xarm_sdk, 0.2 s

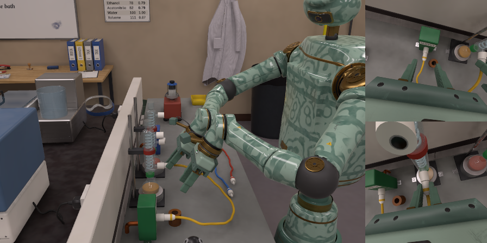R 552 14 145, 60 -1 -80, 0 -100 1, 16. L 509 203 180, 53 0 -85, -1 -100 -1, 45. Base. Camera 553 1062 711, -4 -93 -36, -100 5 0
right.set_servo_cartesian([551.8, 14.2, 145.0, 179.1, -37.2, 0.6])
right.set_gripper_position(126)
left.set_servo_cartesian([509.5, 203.2, 180.0, -179.4, -32.1, -1.1])
left.set_gripper_position(350)
base.move(0.0, 0.0, 0.0)

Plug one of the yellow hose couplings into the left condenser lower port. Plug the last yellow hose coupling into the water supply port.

right.set_servo_cartesian([565.3, 13.6, 143.5, 179.2, -38.4, 0.6])
right.set_gripper_position(2)
left.set_servo_cartesian([512.6, 203.7, 184.5, -179.5, -31.8, -1.0])
base.move(0.3, 0.0, 0.0)
